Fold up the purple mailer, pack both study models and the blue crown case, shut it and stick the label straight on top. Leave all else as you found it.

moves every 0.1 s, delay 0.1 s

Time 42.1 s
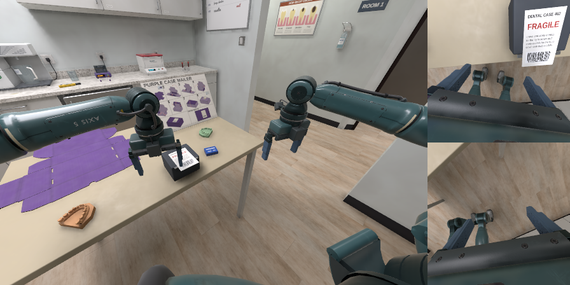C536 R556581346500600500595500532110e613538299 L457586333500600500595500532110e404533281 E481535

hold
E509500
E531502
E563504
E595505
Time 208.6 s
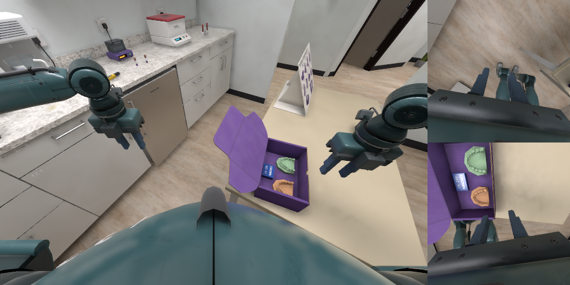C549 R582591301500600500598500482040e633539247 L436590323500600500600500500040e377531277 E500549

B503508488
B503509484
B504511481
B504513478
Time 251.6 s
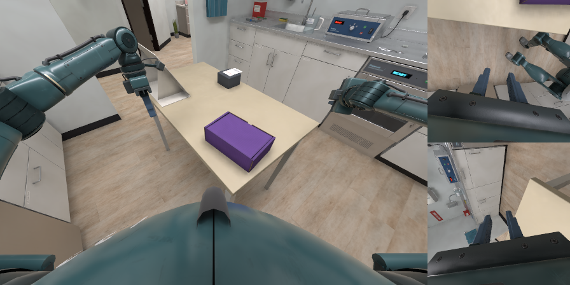C549 R620579381532550580482586453030e627540268 L442583357513597477548474416036e403542303 E500549

B490459560
B490459560
B491460560
B491461558
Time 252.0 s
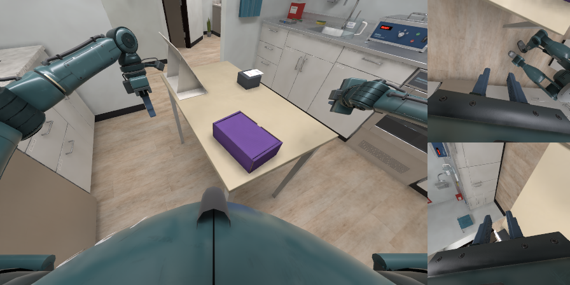C549 R620579381532550580481586453030e627540268 L442583357513597477548474416036e403542303 E500549

B490461558
B490461558
B491462557
B491462556
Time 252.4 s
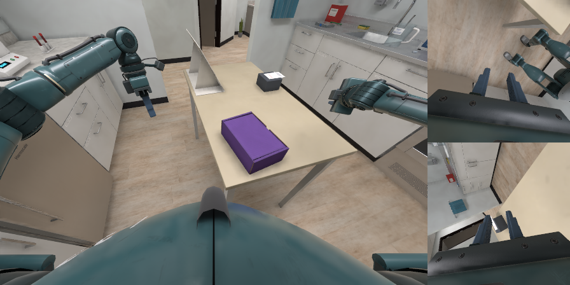C549 R620579381532550580481586453030e627540268 L442583357513597477548474416036e403542303 E500549

B491463554
B491464554
B491465552
B491466550
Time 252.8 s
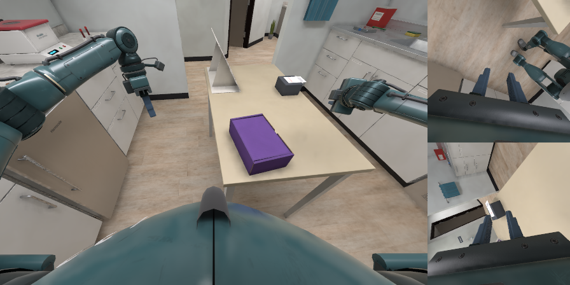C549 R620579381532550580481586453030e627540268 L442583357513597477548474416036e403542303 E500549

B492468548
B492469547
B492469546
B492471543
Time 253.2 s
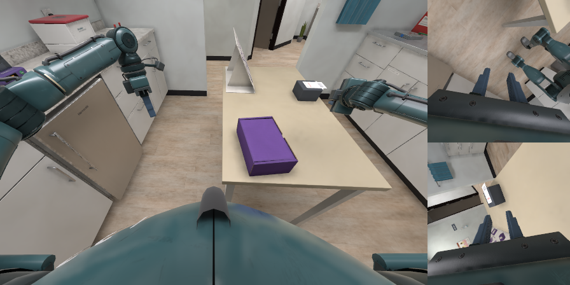C549 R620579381532550580482586453030e627540268 L442583357513597477548474416036e403542303 E500549

B493472541
B493474539
B493475538
B494477535
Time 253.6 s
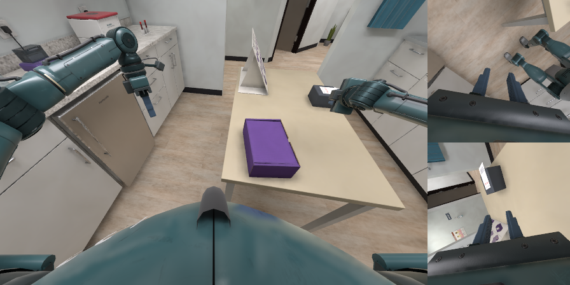C549 R620579381532550580481586453030e627540267 L442583356513597477548474416036e403542303 E500549

B494479532
B495481529
B495482527
B496484523
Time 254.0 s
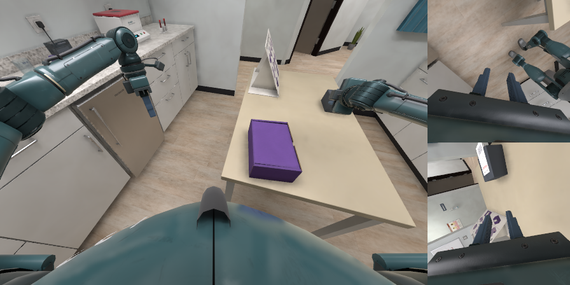C549 R620579381532550580482586453030e627540268 L442583357513597477548474416036e403542303 E500549

B496486521
B496488518
B497490515
B498492512
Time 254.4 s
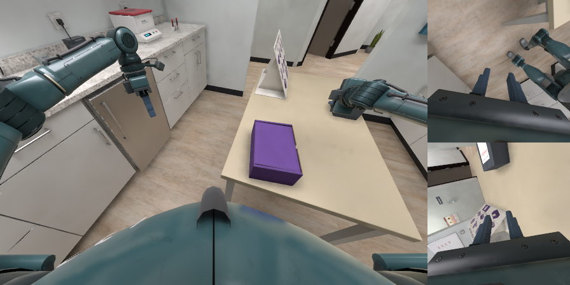C549 R620579381532550580482586453030e627540267 L442583356513597477548474416036e403542303 E500549

B498494509
B498495507
hold
hold
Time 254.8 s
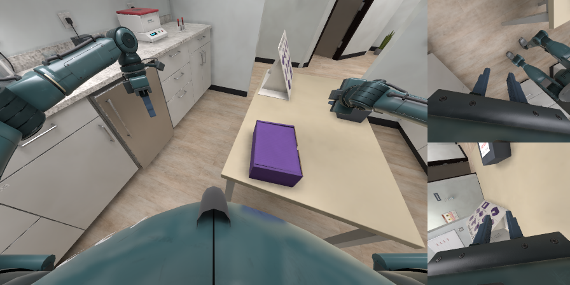C549 R620579381532550580482586453030e627540268 L442583357513597477548474416036e403542303 E500549

hold
hold
hold
hold
B500498500
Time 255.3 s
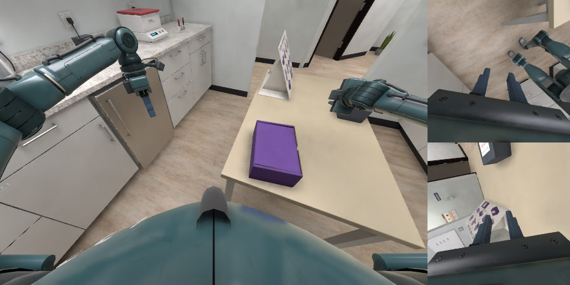C549 R620579381532550580482586453030e627540268 L442583357512597477548474416036e403542303 E500549

B501493500
B502488500
B503483499
B503479499
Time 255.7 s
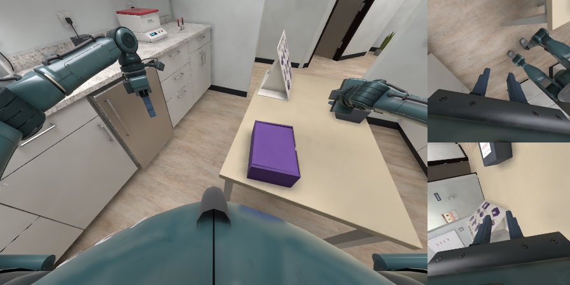C549 R620579381532550580482586453030e627540268 L442583357513597477548474416036e403542303 E500549

B504475500
B504471500
B505468499
B505466499
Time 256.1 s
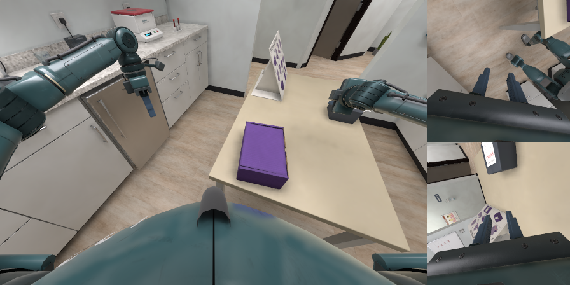C549 R620579381532550580482586453030e628540267 L442583357513597477548474416036e403542303 E500549

B505465499
B505465499
B505465499
B505465499
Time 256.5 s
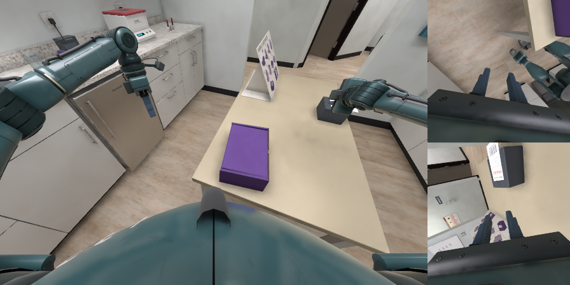C549 R620579381532550580481586453030e627540268 L442583357512597477548474416036e403542303 E500549

B505466499
B505468499
B504471500
B504475500
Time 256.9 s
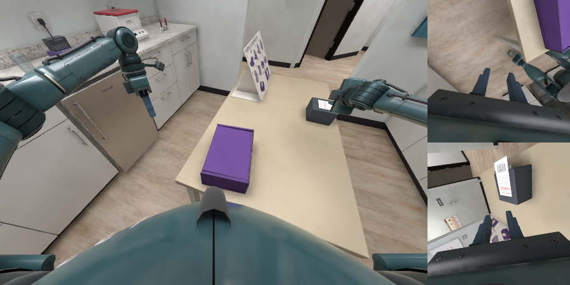C549 R620579381532550580481586453030e627540268 L442583357512597477548474416036e403542303 E500549

B503479499
B503483499
B502488500
B501493500
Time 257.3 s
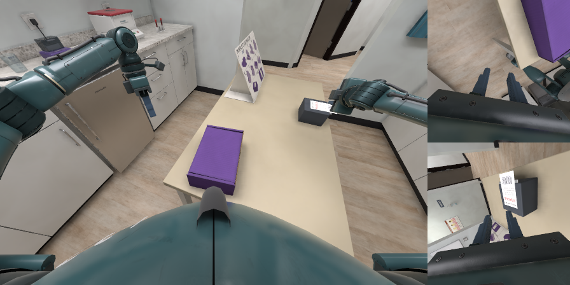C549 R620579381532550580481586453030e627540267 L442583357512597477548474416036e403542303 E500549

hold
hold
hold
hold
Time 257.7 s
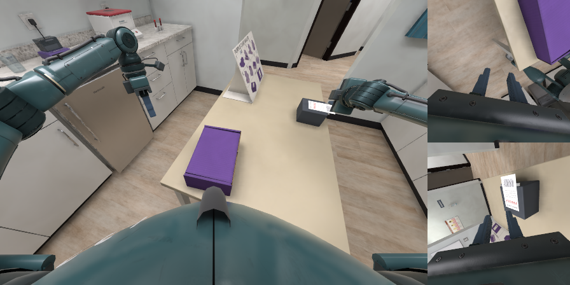C549 R620579381532550580482586453030e627540268 L442583357512597477548474416036e403542303 E500549

hold
R504506499503500499500
R508511498506500498500
R510514498507500497500
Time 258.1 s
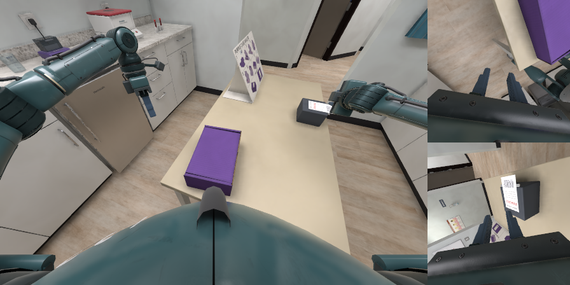C549 R622581380533547582482588456030e628541267 L442583357513597477548474416036e403542303 E500549

R508514498507500497500e501521493
R508514497506500498500e500533490
R510514496506501498500e499534488
R509513497506501498500e497532489
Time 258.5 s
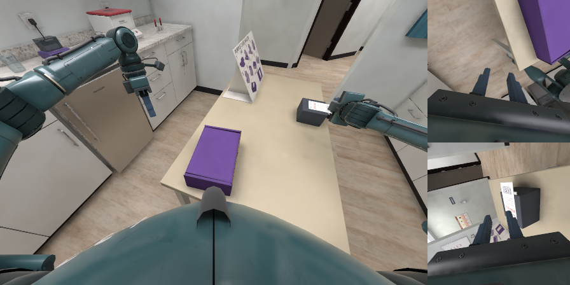C549 R625586380535538586486593465030e628550263 L442583357513597477548474416036e403542303 E500549

R508513497506500498500e495533488
R510513497507500497500e493533488
R512516497508501496500e488541486
R514520497510501496500e479552485
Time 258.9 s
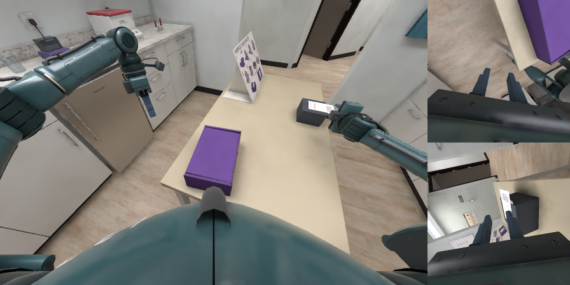C549 R629591379536527589490596475030e626564258 L442583357513597477548474416036e403542303 E500549

R516523497512501496500e469559486
R515522502513501495500e457560494
R512519508512500495497e442559508
R510517515508500496500e440545522
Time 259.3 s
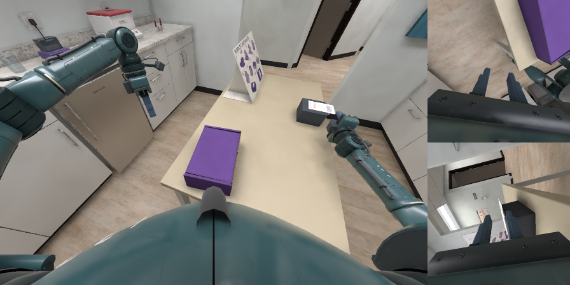C549 R636600380538508592497600493029e613588254 L442583357512597477548474416036e403542303 E500549

R510512522505500498500e448524536
R508504528
R506501529
R504498520
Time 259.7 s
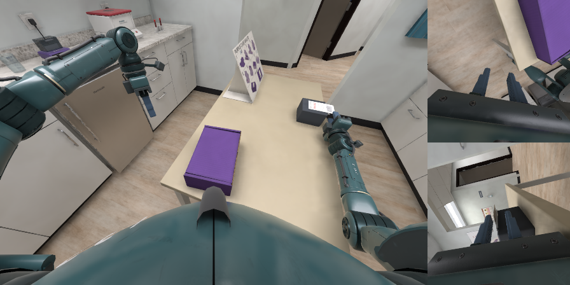C549 R641604389538500592500600500027e591600267 L442583357512597477548474416036e403542303 E500549

R501498508
R501498501
hold
hold
R500500500500500500473
